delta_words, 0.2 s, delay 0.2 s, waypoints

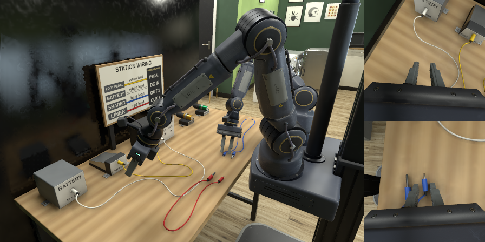R 202 560 943, -20 89 -42, -90 0 44, 24. L -164 423 606, -47 88 9, 18 0 98, 24. Base. Camera 1398, 0 39 92, 100 1 0

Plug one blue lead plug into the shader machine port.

R down 1 cw 1 close 24 L left 1 cw 1 B500500500
